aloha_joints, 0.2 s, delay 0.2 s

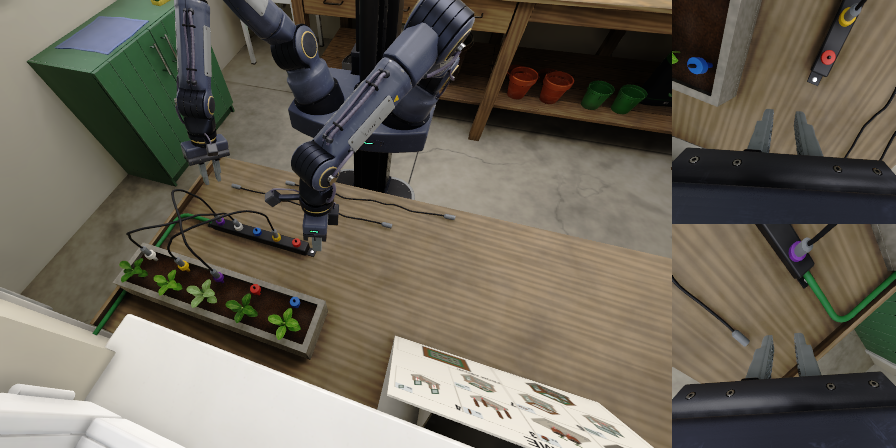R joints 8 26 -8 113 -39 25 -39, 462 -330 98, 26 -8 -96, 79 -56 26, 24. L joints -14 52 6 72 -28 57 -42, 592 55 144, 13 -5 -99, -95 -28 -11, 24. Torso joints 508. Base. Camera 913 250 776, -50 -22 -84, -32 94 -6
[-0.240, 0.904, 0.110, 1.258, -0.489, 1.001, -0.738, 0.22, 0.143, 0.455, -0.145, 1.967, -0.683, 0.431, -0.685, 0.22, 0.508, 0.000, 0.000, 0.000]

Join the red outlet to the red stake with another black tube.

[-0.309, 0.854, 0.001, 1.421, -0.629, 1.067, -0.717, 0.22, -0.025, 0.508, -0.261, 1.968, -0.890, 0.583, -0.617, 0.22, 0.508, 0.000, 0.000, 0.000]
